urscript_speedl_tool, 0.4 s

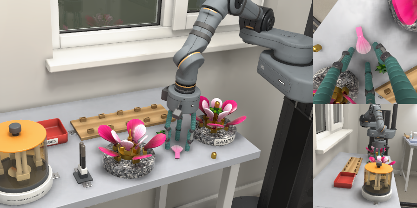R 124 730 1108, -1 100 2, -88 0 -47, 58. Base. Camera 746, 3 47 88, 100 -7 0

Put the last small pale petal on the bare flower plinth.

speedl(in_tool([0.000, 0.000, 0.000, 0.00, 0.00, 0.00]), a=5)
rq_move(188)
set_base([0.000, 0.000, 0.000])
